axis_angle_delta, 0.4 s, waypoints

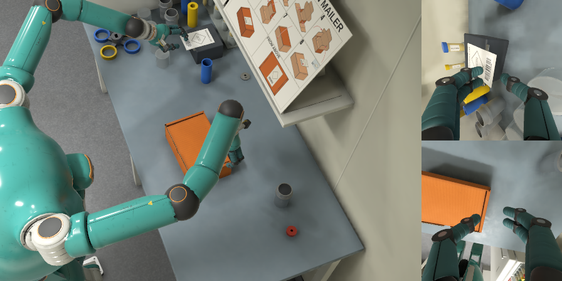R 590 -108 167, 0 -1 -100, 26 -97 1, 39, tips 0 -28 145, 12 28 147, -12 28 147. L 678 446 92, 75 3 -66, -66 -4 -75, 29, tips 0 23 145, 12 -23 146, -12 -23 147. Base. Camera 117 -855 1662, 26 46 -85, 90 -43 4

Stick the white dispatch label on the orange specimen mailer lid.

right position: -0.1 0.0 0.1; gripper: 4.0; thumb: 0.0 0.0 0.0; index: 0.0 0.0 0.0; middle: 0.0 0.0 0.0
left position: 1.5 -0.1 -0.4; rotation: 0.76 -0.46 0.46 0.1; gripper: 3.0; thumb: 0.0 0.0 0.0; index: 0.0 -0.1 0.0; middle: 0.0 0.0 -0.1
base: 0.1 0.0 0.0
